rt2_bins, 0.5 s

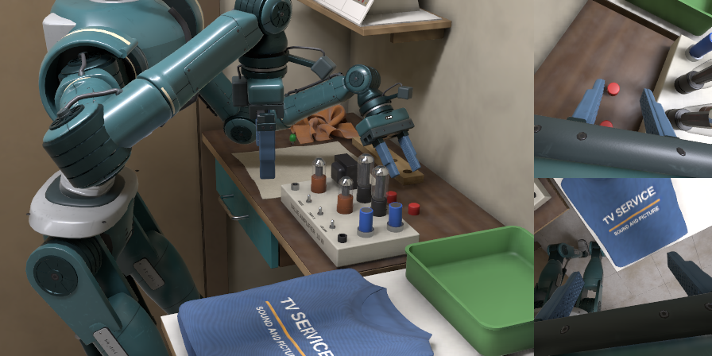R 330 -330 1119, 0 1 -100, 16 -99 -1, 110. L 562 154 896, 44 -51 -74, -76 -64 -1, 48. Base. Camera 457 -1409 1567, -10 91 -41, 99 11 -1

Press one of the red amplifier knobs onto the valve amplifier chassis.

0 128 128 128 128 128 128 0 141 120 112 133 133 65 144 128 128 128
